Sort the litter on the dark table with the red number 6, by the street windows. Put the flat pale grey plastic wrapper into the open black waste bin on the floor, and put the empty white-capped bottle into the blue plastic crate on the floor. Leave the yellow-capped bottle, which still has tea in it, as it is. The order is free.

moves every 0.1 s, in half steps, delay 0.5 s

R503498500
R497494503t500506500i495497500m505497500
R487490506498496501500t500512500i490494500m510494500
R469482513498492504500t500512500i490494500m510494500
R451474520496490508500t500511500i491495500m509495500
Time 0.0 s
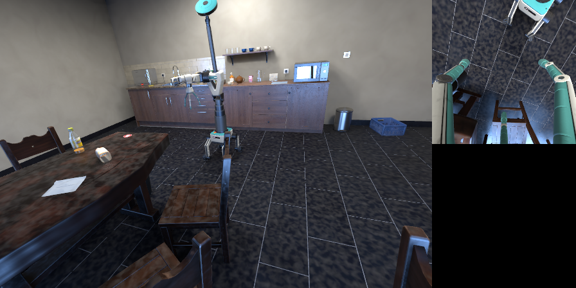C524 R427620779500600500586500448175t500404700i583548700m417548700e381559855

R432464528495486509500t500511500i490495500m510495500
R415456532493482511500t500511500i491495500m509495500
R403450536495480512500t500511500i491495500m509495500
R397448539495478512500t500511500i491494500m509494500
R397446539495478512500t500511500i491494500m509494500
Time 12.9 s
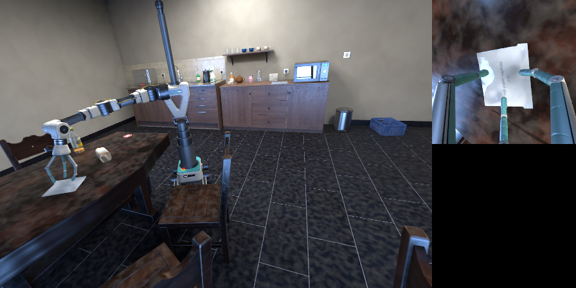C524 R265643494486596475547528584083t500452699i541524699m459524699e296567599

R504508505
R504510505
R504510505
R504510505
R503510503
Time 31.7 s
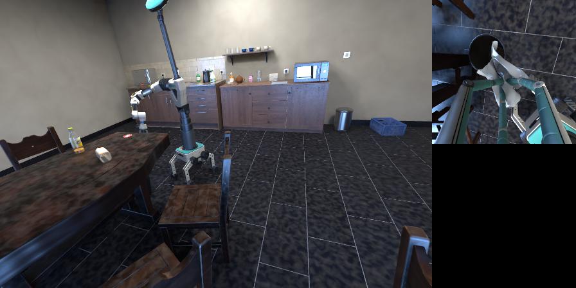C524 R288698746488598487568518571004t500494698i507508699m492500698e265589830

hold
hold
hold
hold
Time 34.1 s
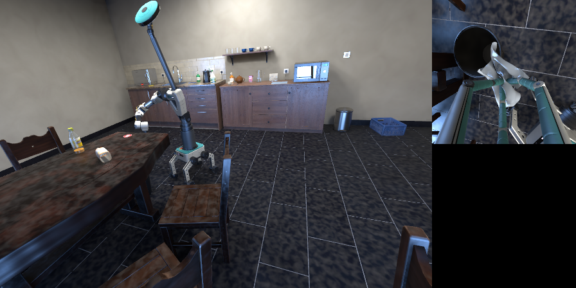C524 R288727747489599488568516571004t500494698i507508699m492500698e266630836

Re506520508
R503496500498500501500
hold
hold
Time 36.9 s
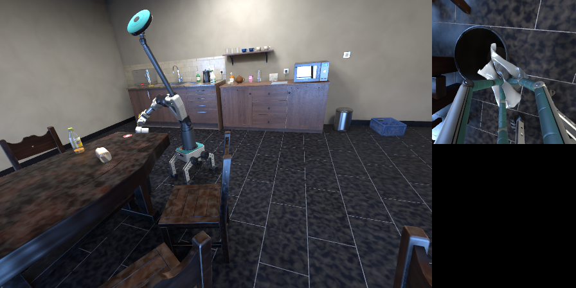C524 R282742740482597482567526570004t500494698i506508699m492500698e268650837

R449594441
R459604454498500501500
R468616464508500494500
R474622472513500487500
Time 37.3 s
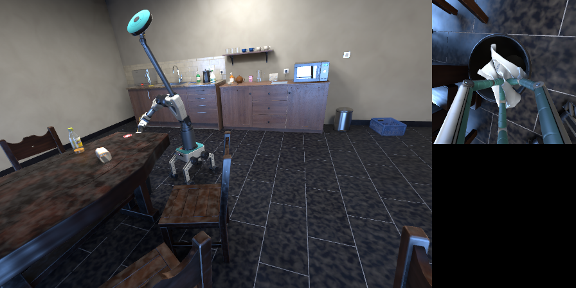C524 R269754725471591469562542566004t500494698i506508699m492500698e272658831

R480624475517500483500
R481624480519500482500
R483618483518500485500
R486610486515500487500
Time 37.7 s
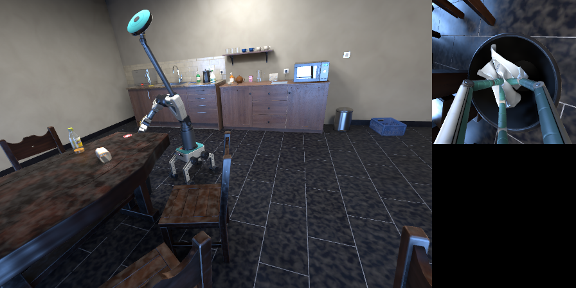C524 R259772714467588465560548564004t500494698i506508699m492500698e275665821

R491592492511500491500
R493574495506500495500
R497550503
R500532503t500508497m513498496
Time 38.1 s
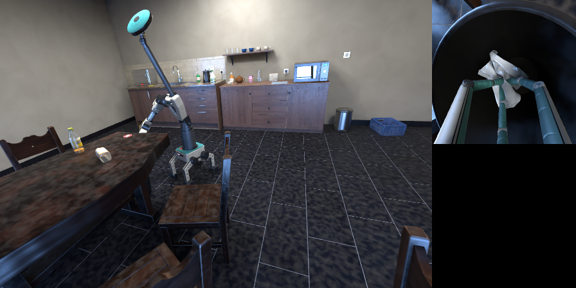C524 R256795710477594475564534569004t500494698i506508699m492500698e280672804

R501514504t500496500i501496498m501504499
Rt500474502i522508501m480516502
Rt500459502i536517501m466524502
Rt500464500i533518500m468520501
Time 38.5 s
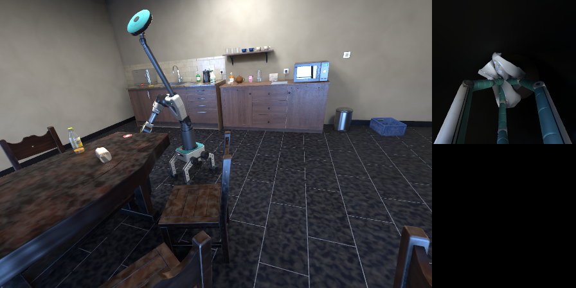C524 R255811709483597481566526571004t500494698i506508699m492500698e288676783

Ri518510499
hold
Rt500499500
hold
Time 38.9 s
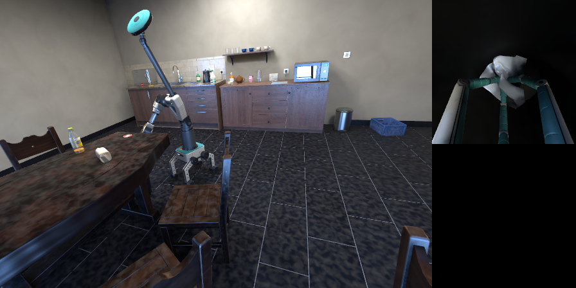C524 R255815709482597481566526571033t500476700i519512700m481510699e293677777

hold
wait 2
R503482503t500501500i499499500m501499500
R505468503498500501500t500506500i493496500m507496500
R508442506497500503500t500502500i498499500m502499500
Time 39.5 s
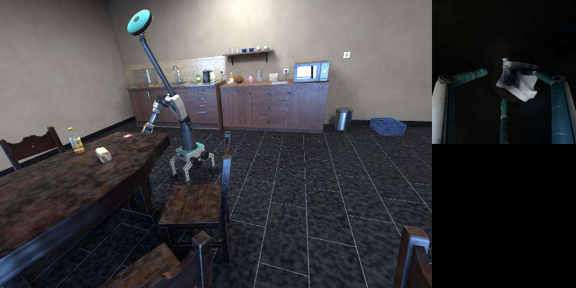C524 R255815709482597481566526571090t500448699i545526699m456525699e293677777

R512420511494500505500t500503500i497498500m503498500
R514396514492502506500t500499500i501501500m499501500
R520380517491502508500t500501500
R521370516489500509500t500499500
R522368518489500509500t500500501e454458592
R522368521489500512500t500500501
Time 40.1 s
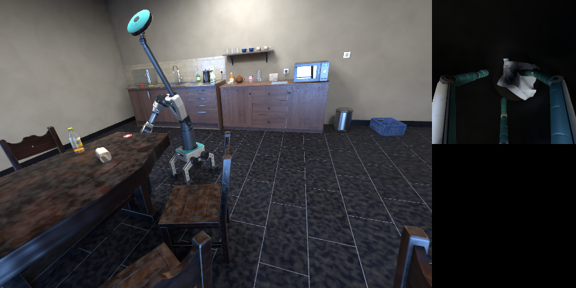C524 R255811709481596480565527571081t500452699i540523699m460523699e289676784

R521370522489500512500t500501500
R512374527491498510500t500500499
R497380534496496508500
R479392546502496506500
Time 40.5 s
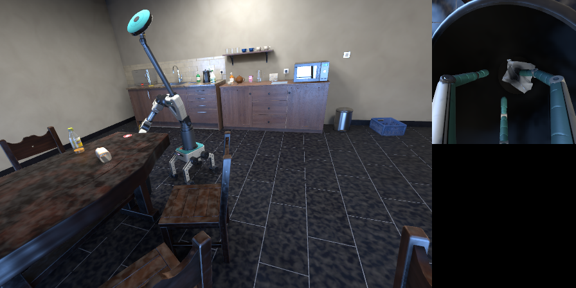C524 R257791712476594475564535568082t500452699i541524699m459523699e278671804

R461402553508494504500e461430553
R444410564511494501500e461422550
R433414569516492500500
R428416573517492499500
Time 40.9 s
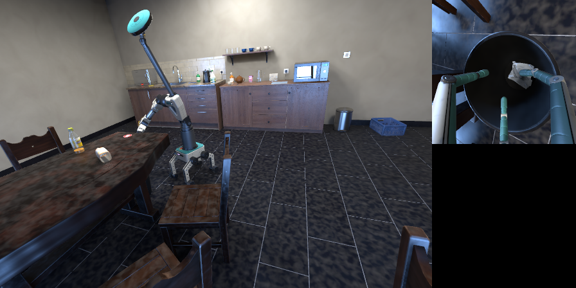C524 R260768715470590468562544566082t500453700i541524699m459524699e272663819

R425418573519492497500
R426420574519492497500
R425418573517492499500
R426418574518492500500
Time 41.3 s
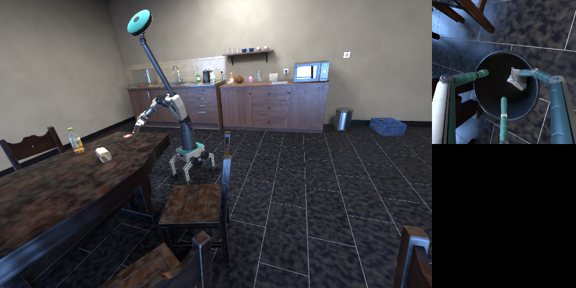C524 R254751725468590470558544569083t500452699i541524699m459524699e266651829

R426418574518492500500
R431416570517494499500
R434412565516494500500
R447400555513496500500
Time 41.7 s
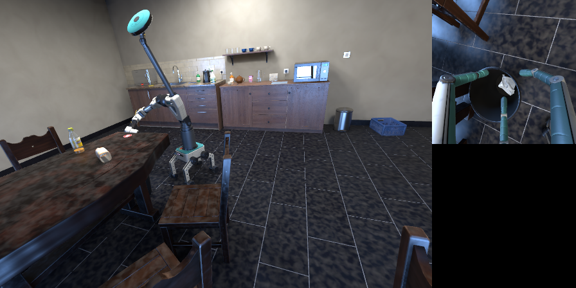C524 R241737738470593478555535576083t500452699i541524699m459524699e262638838

R457392546510496500500
R470380533
R481374524
R487368516
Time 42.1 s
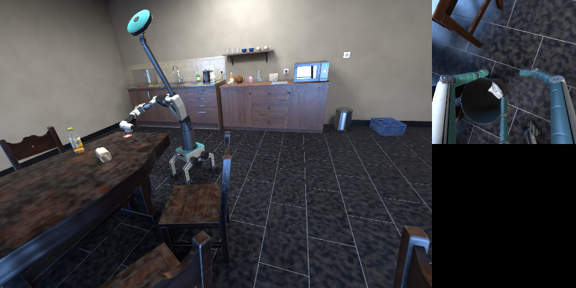C524 R228723752471595487551527582083t500452699i541524699m459524699e261626846

R489366515
R489366515
R490366516
R490366516
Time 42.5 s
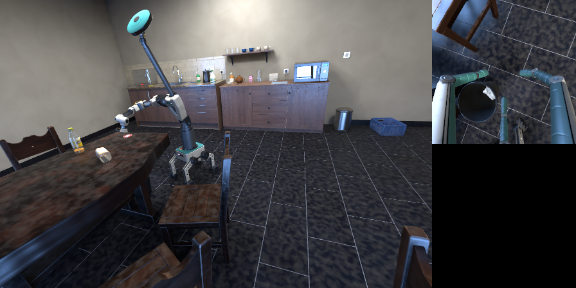C524 R219705761472596492549521584083t500452699i541524699m459524699e261617852

R490366513e496476498
R491370508503498500500e490482488
R489372499
R489380481501496502500
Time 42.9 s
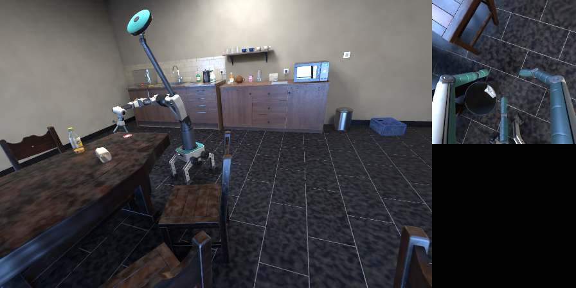C524 R217682764472596492549521584083t500452699i541524699m459524699e263610856

R488388461500494503500t500497500i503501500m497502500
R488398435498490504500t500492500i507504500m492504500
R488404416498488504500t500487500i512506500m488507500
R487408407498486504500t500484500i514508500m486508500e458482397
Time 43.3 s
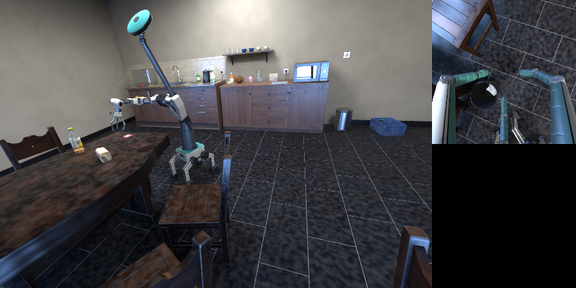C524 R214659767472596492549521584083t500452699i541524699m459524699e262605856

R488410404498486504500t500484500i515508500m485509500e466458403
R488410404497486505500t500488500i511506500e475436414
R489410405497486505500t500494500e482430419
R490420412497488505500m498501500e489430431
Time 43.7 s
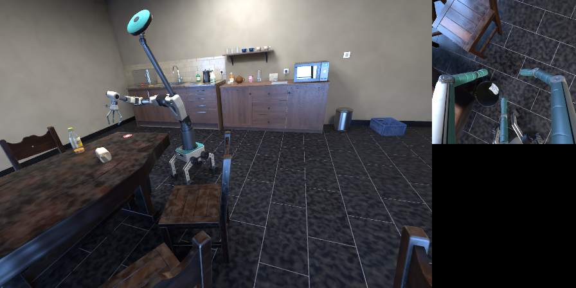C524 R212639761471595491546522586090t500448699i544526699m456526699e256605846

R490430425497488505500
R494446445
R498462463498494504500
R499480480
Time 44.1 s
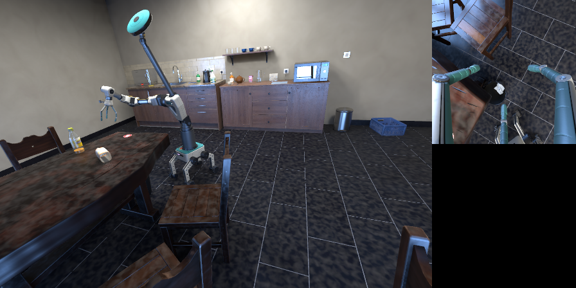C524 R209623744471595487538524589131t500428699i562536700m438536699e250599828

hold
hold
hold
hold
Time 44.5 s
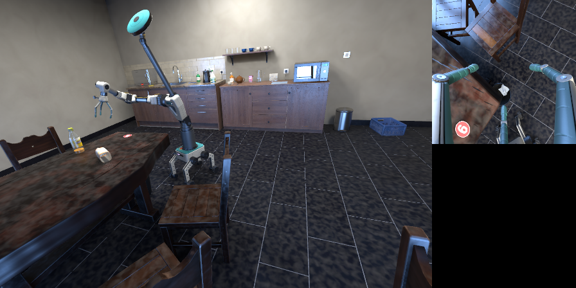C524 R207611730470594484531526592135t500426699i564536700m436537699e248588816

hold
hold
R504496499
hold
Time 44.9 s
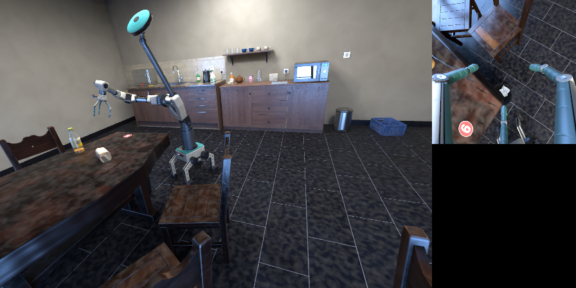C524 R206608727469594483529526592135t500426699i564537700m436537699e248586813

hold
B502501503
B507505513
B516510526
R506498492 B524516540
B531522552
B536526563
B541529570
B543531575
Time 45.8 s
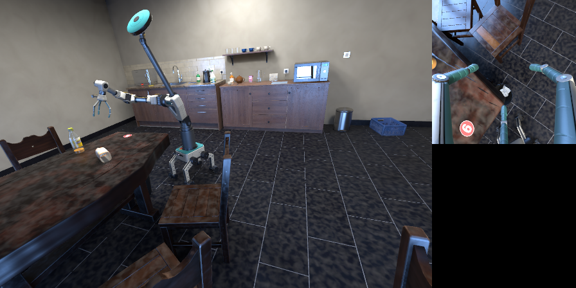C524 R207608724469593482528527592135t500426699i564537700m436537699e247586810

B544531577
B543531577
B541529572
B538526565
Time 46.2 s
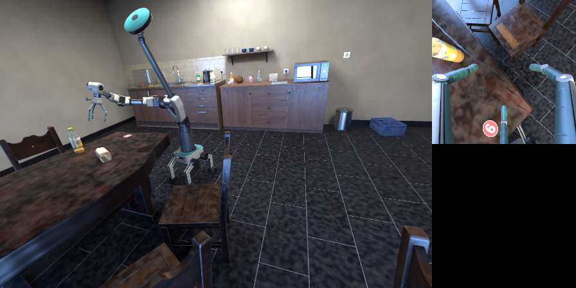C524 R216608681472594478514526595135t500426699i564537700m436537699e244586772

B532522556
B525517544
B518512531
B510506517
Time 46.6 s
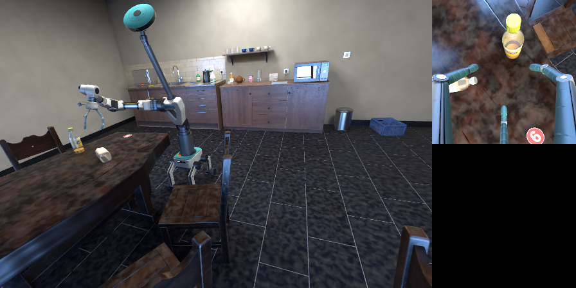C524 R243608621477594473493526596135t500426699i564537700m436537699e250586716

hold
hold
hold
hold
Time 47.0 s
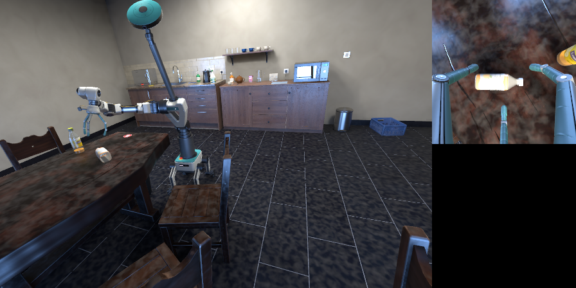C524 R271608580482594470477526594135t500426699i564537700m436537699e262586676

hold
hold
hold
hold
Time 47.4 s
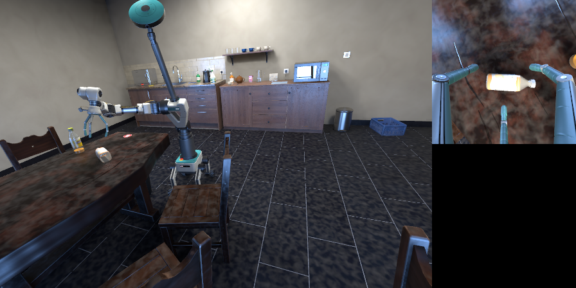C524 R276608574483594469475526593135t500426699i564537700m436537699e264587669

hold
R503504500503500497500
R503512497507500496500e505498491
R502528493515500493500e508494488
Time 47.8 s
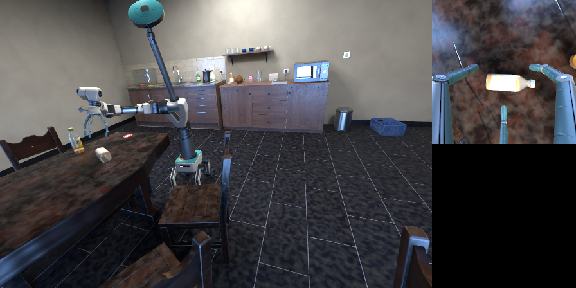C524 R276608574483594469475526593135t500426699i564537700m436537699e264586669

R502538490519500489500e513494479
R501554489527502485500e520494468
R500562487530502483500e527496454
R501562486530502483500e530496454
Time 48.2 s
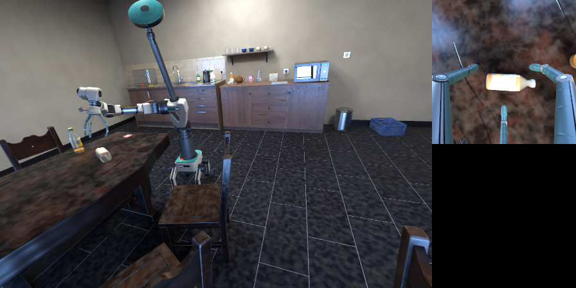C524 R276609574484594470475526593135t500426699i564537700m436537699e264586668

R501554489525500487500e528496459
R501540492518500490500
R501526494513500494500
R503512497
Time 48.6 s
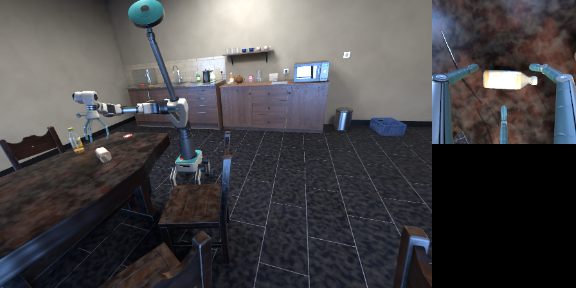C524 R277617573490598483477515596135t500426699i564537700m436537699e266585665

hold
R503498503500500500500
hold
hold
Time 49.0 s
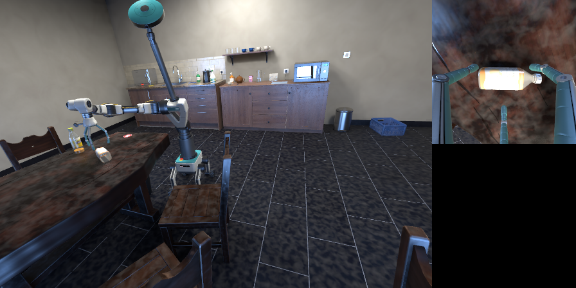C524 R277627571499600498478502597135t500426699i564537700m436537699e271584658

R501506504500502500500
R499516506500504500500
R498534507500504500500
R498546507500504500500
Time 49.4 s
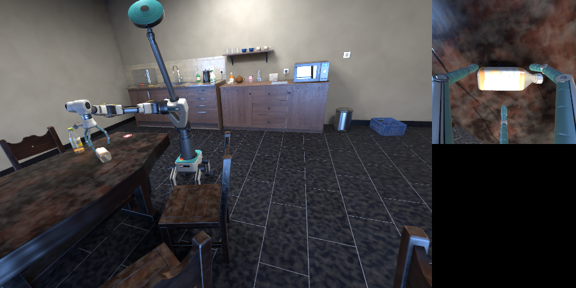C524 R277628571500600500478500598135t500426699i564537700m436537699e272584656

R499560506500504500500
R501566504t500503500i497499500m502499500
R501562504t500509500i493496500m507496500
R503552503t500512500i489494500m510494500
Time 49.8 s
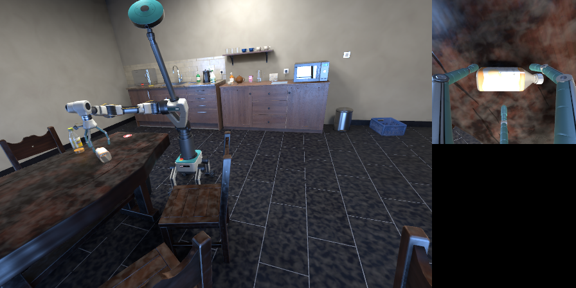C524 R277630572500600500479500598135t500426699i564537700m436537699e272585657

R503536503t500512500i489494500m511494500
R503522500t500512500i489494500m511494500
R501510502t500502500i498499500m502499500
Rt500507500i492495500m508495500
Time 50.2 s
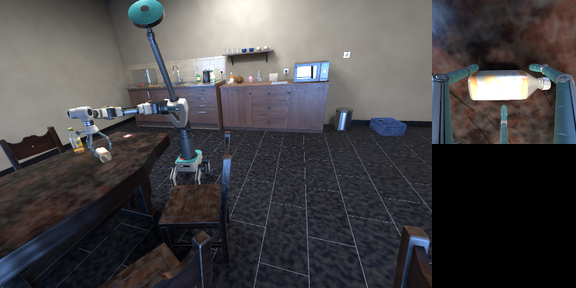C524 R276641572500600500481500598132t500428699i562536699m437536699e270590659

Rt500503500i498499500m502499500
Rt500505500i496498500m504497500
Rt500505500i496498500m501500500
hold
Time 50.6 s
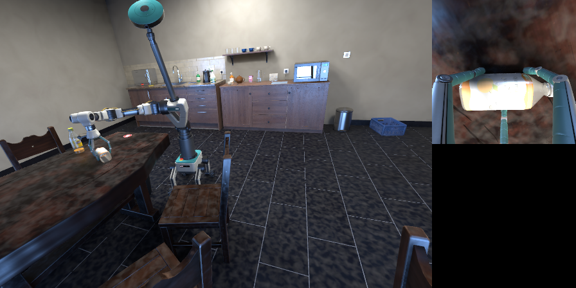C524 R276648572500600500481500598099t500445699i549528699m451528699e269593660

Rt500505500i496498500
Rt500499500i496498500m500499500
Ri495498500
Rm501500500
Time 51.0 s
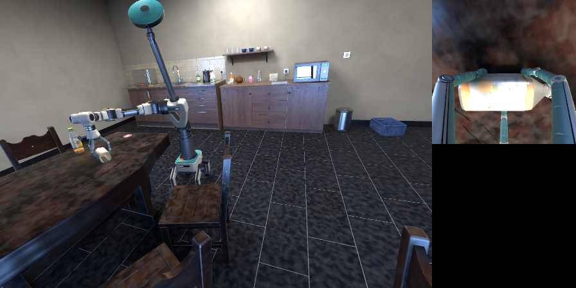C524 R276648572500600500481500598092t500448699i545526699m454527699e269594660

Ri495498500m501501500
Rm501501500
Ri495498500
Ri495498500m501500500
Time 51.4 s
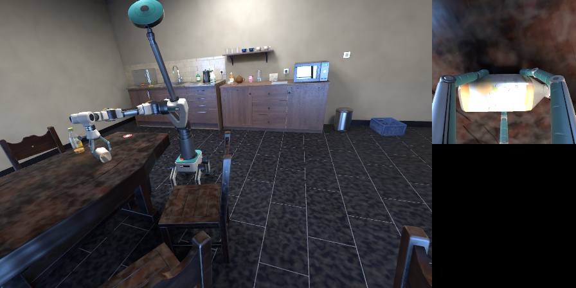C524 R276648572500600500481500598088t500452700i542524700m452527700e269594660

Rm501500500
Ri495498500m501500500
Ri495498499m501501500
Ri495498499m501501500
Ri495498500m501501500
Ri495498500m501500500
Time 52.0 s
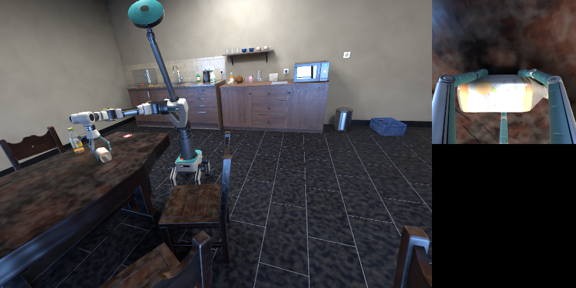C524 R276648572500600500481500598087t500451699i538521700m451528700e269594660

Ri495498500m501500500
Ri495498500m501500500
Ri495498500m501500500
Ri494498499m501500500
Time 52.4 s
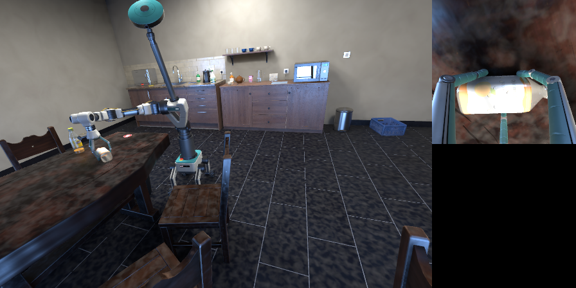C524 R276648572500600500481500598087t500451699i535520700m449529699e269594660

Ri494498499m501500500
Rm501501500
Ri495498500
Ri495498500m501501500
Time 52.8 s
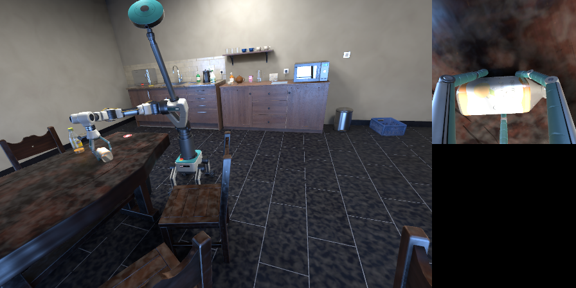C524 R276648572500600500481500598086t500451699i533518700m447530699e269594660

Ri495498500
Ri494498499m501500500
Ri494498499
Ri494498499
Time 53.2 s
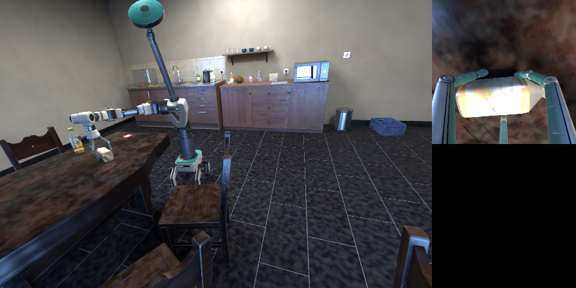C524 R276648572500600500481500598085t500451699i530516700m445531699e269594660

Rm502500501
Ri494499500
Ri494499500m502500500
Ri494498500m501501500
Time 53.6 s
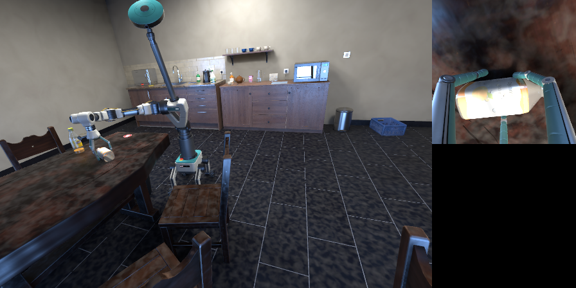C524 R276648572500600500481500598085t500451699i527514700m443532699e269594660

Ri494498499
Ri493498499m501500500
Rm501500500
Ri494498499
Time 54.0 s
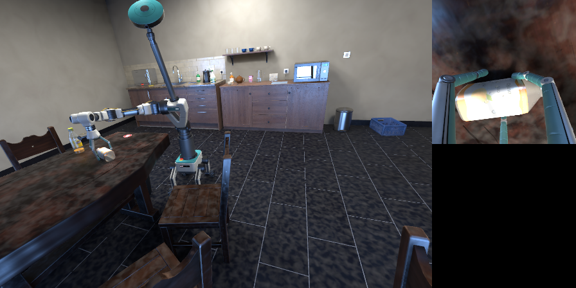C524 R276648572500600500481500598084t500451699i525513700m441533700e269594660

Ri494498500
Rm502500501
Ri494498500
Ri493498499m502500501
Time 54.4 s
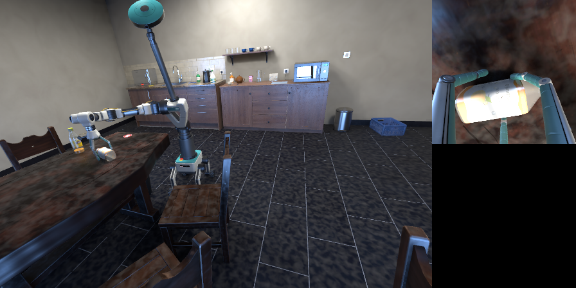C524 R276648572500600500481500598083t500451699i521510700m438535699e269594660

Ri493498499m501500500
Ri493498499m501500500
Ri493498499m501500500
Ri493498499
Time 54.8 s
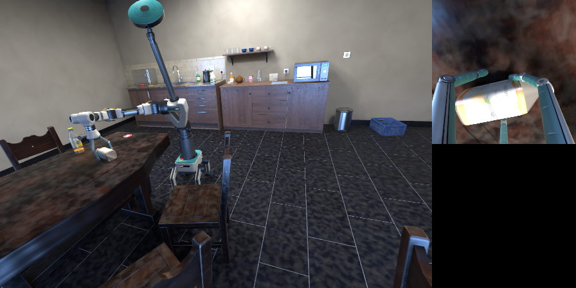C524 R276648572500600500481500598082t500451699i518508700m436536699e269594660

Ri493498499
Rm502499501
Ri493499500
Ri494499500
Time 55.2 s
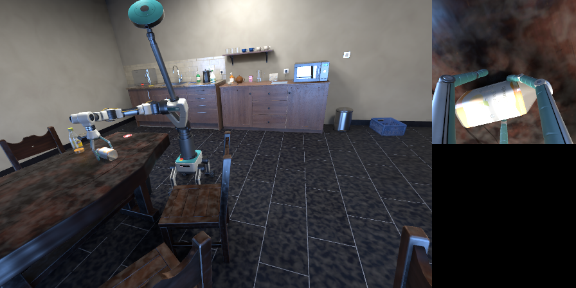C524 R276648572500600500481500598081t500451699i513505700m434538699e269594660

Ri493499499m502499501
Rt500507500i491497496m511494502
Rt500514499i484493492m521489503
Rt500517497i479491489m528485502
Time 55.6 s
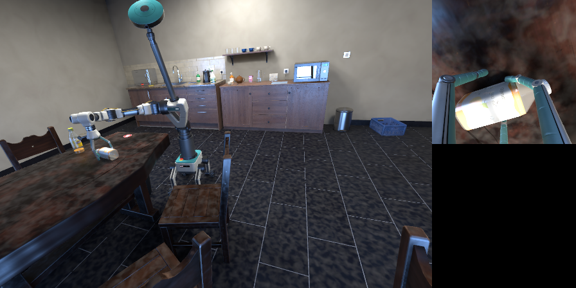C524 R276648572500600500481500598079t500451699i509503700m432539699e269594660

hold
Rt500511498i478497493m528484500
Rt500508499i481500495m527484499
hold
